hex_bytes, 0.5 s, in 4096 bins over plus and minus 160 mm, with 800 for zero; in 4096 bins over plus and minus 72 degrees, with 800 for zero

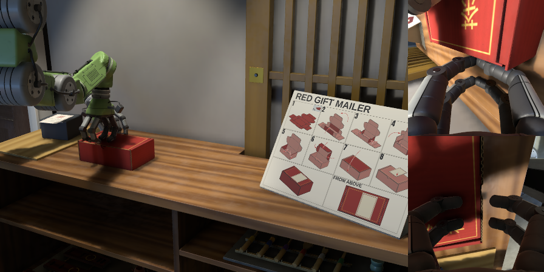R -353 499 1489, -8 98 -15, -46 -17 -87, 35, tips 18 -25 130, 18 26 130, -18 26 130, -18 -27 130. L -308 517 1635, 63 65 -42, -57 76 32, 0, tips 18 6 145, 18 -5 145, -18 -6 145, -18 5 145. Base. Camera 572, 0 31 95, 100 2 0

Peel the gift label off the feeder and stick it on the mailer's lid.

8A683060280B7E986FD558008198028007B68038007B98038008478048E57953CA6A174481BCB180090A83D8006CF8478006CE851800939850800800800
